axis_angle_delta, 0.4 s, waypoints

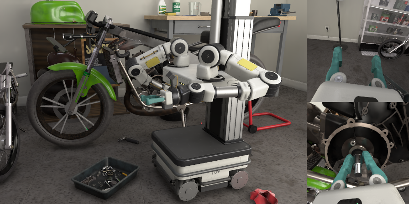R 46 -519 441, -1 -100 0, -92 1 -39, 21. L 427 336 606, 99 -10 -7, -11 -99 -12, 72. Camera 767 1321 910, -34 -90 -29, -94 35 1

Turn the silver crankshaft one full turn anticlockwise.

right position: 0.0 0.0 0.0; rotation: 0.00 1.00 0.00 20.6; gripper: 0.0
left position: 0.0 0.0 0.0
